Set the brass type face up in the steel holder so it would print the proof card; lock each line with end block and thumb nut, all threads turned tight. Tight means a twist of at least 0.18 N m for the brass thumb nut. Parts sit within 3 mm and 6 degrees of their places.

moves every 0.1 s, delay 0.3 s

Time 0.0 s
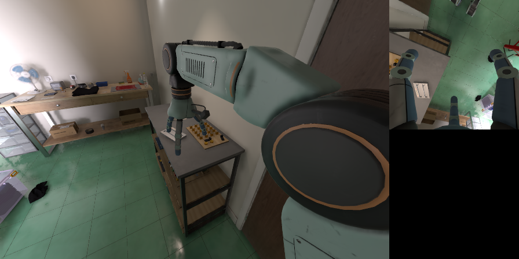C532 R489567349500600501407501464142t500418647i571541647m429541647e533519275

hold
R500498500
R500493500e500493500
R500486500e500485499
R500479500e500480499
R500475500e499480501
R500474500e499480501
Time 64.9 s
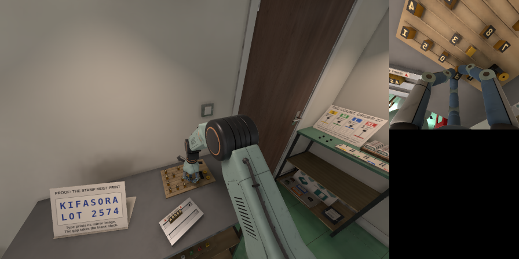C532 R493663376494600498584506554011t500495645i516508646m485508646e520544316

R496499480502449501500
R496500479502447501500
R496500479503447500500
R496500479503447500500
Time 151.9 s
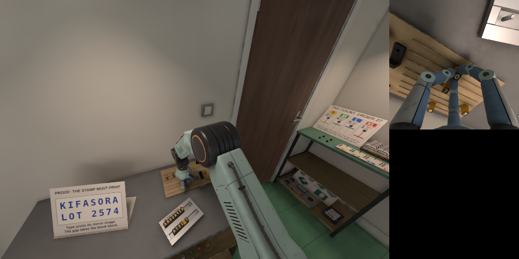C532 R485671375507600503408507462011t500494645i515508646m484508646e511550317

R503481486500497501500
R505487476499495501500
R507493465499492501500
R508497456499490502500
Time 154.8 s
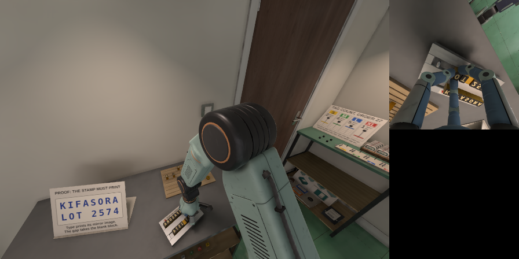C532 R493671330500600498426499433011t500494645i515508646m484508646e516531298

R496500496
hold
hold
hold
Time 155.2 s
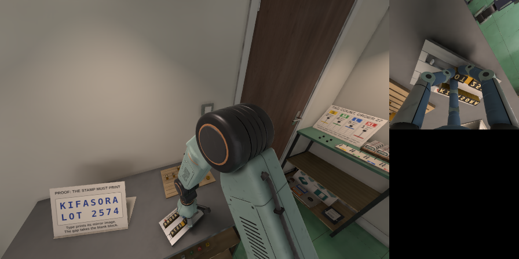C532 R491671328500600498425499433011t500494645i515508646m484508646e515531297

Rt500503499i492497497m508498497
Rt500499500i499500500m501500500
Rt500498500i502501500m498501500
Rt500496500i503502500m497502500
Rt500486500i507504500m494504500
Ri506504500m493505500
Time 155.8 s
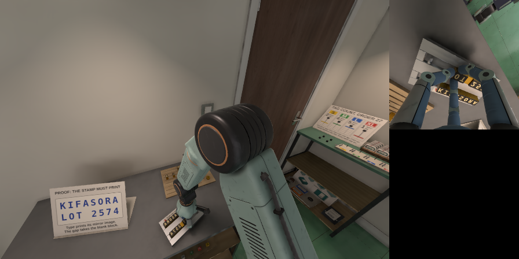C532 R490671327500600498426499433015t500492646i517509646m482509646e515531297

Ri502501500m497502500
Rt500496501i498499500m502499500
Rm504498500
hold
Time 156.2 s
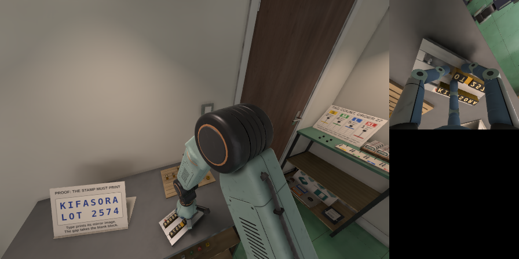C532 R490671327500600498426499433032t500479646i522512646m477513646e515531297

hold
hold
R500495500
R499489502500501500500
R497484508
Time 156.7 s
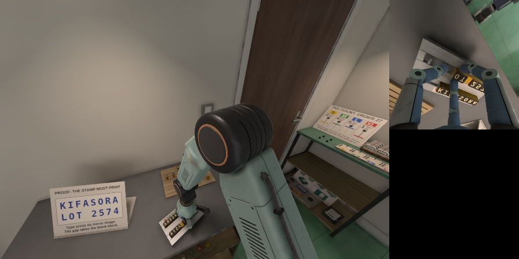C532 R490671327500600498426499433029t500478647i520511646m480511646e515531297

R494483515500502499500
R490487526500504499500
R486493535501506499500
R484497542501507499500
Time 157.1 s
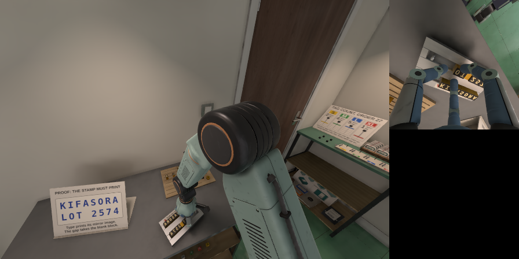C532 R490666330500600498425499434029t500478647i520511646m481511646e517529295

R483499547501507499500
R482500549501507499500
R482500548502507499500
R481500548502508499500
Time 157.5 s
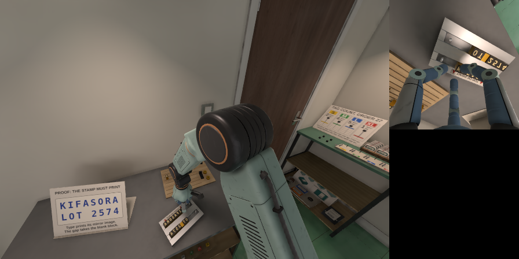C532 R484663346502600499419501441029t500478647i520511646m481511646e514535302

R481500550502508499500
R482502549502507499500
R482504547502507499500
R483506544502507499500
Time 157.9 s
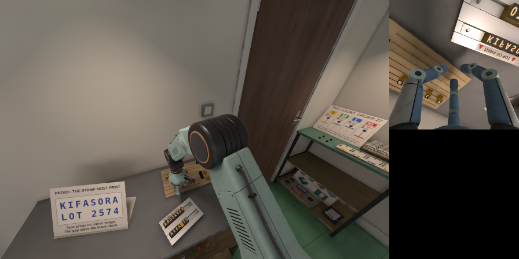C532 R475663370504600500412504452029t500478647i520511646m481511646e509546312

R485507539502506499500
R489507529502504500500
R493506519502503500500
R497504510
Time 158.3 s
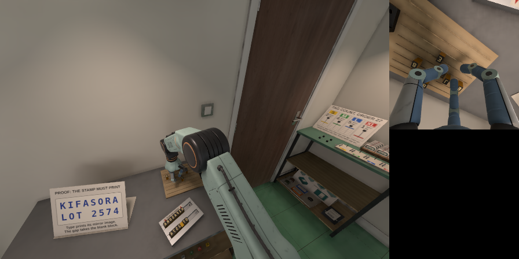C532 R469665387506600501408506460029t500478647i520511646m481511646e504563321

hold
R500500500
hold
hold
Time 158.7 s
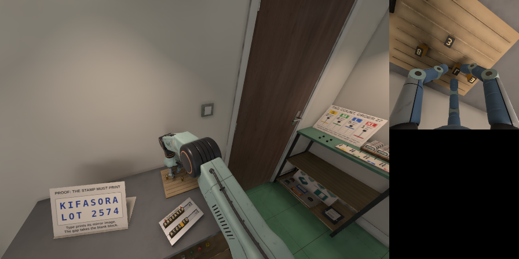C532 R466668394507600503407507464029t500478647i520511646m481511646e502569324

R499502500
R500505500
R500507500
R500508500
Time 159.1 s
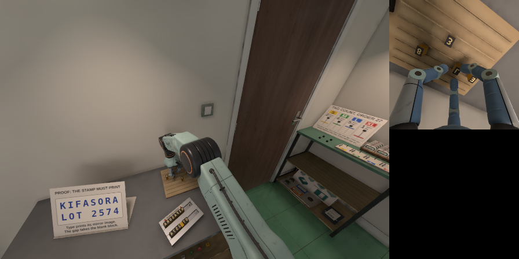C532 R466668394507600503407507464029t500478647i520511646m481511646e502569324

R500507500
R500506500
hold
hold
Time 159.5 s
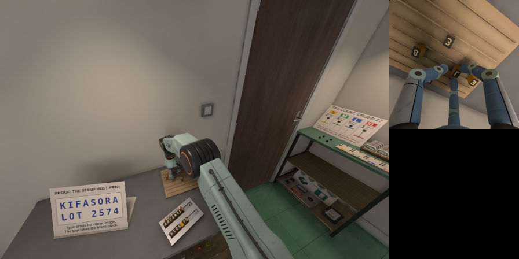C532 R466671394507600503407507464029t500478647i520511646m481511646e502570325

hold
Rt500505500i496498501m503498501
hold
Rt500505500i496498500m504498500
Rt500505500i494497500m505497500
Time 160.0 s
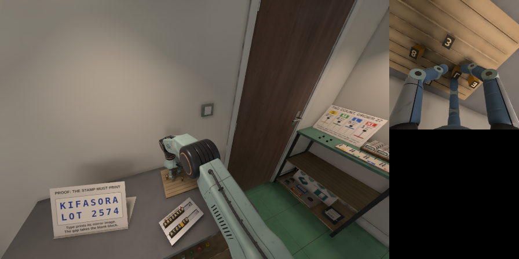C532 R466672394507600503407507464025t500480647i518510647m482510647e502571325

Rt500505500i499500499m501500499
Rt500505500i499500499m501500499
Rt500505500
Rt500505500
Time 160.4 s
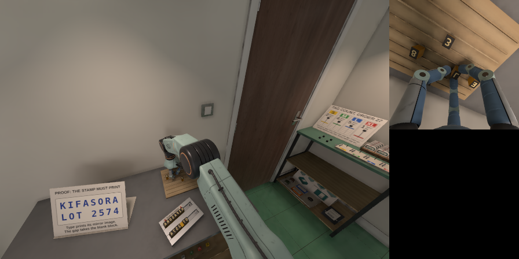C532 R466672394507600503407507464018t500487647i517509647m483509647e502571325

Rt500505500
Rt500506500
Rt500503498i495497498m505497498
Rt500505496i489494495m511494495
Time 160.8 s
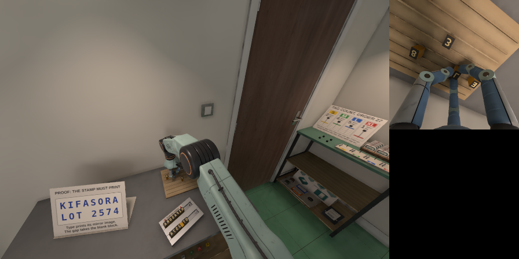C532 R466672394507600503407507464015t500492647i517509647m483510647e502571325

Rt500508494i484491492m516492492
Ri485493492
R500497500
R500492499
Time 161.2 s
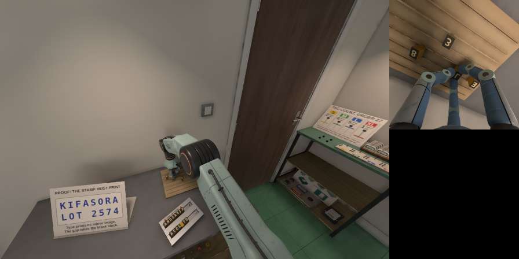C532 R466672394507600503407507464011t500494645i515507646m484508646e502571325

R501486498t500507496
R502480495500499500500
R505481488499498500500
R510487478499496501500
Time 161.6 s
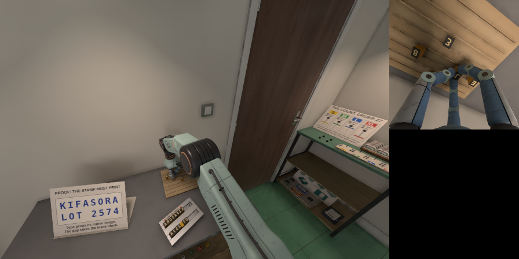C532 R466668393507600503407507464011t500494645i515507646m484508646e502569324

R515493468499495501500
R519496458499493501500i485495492m515494492
R520499452499492501500
R522500450499492501500
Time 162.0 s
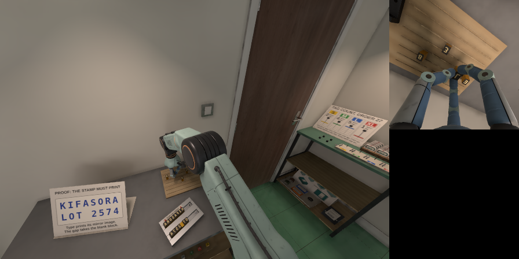C532 R471663382505600502410506458011t500494645i515507646m484508646e506556318

R522500451498492501500
R522500450498492501500
R523501449498492501500
R523501449498492501500
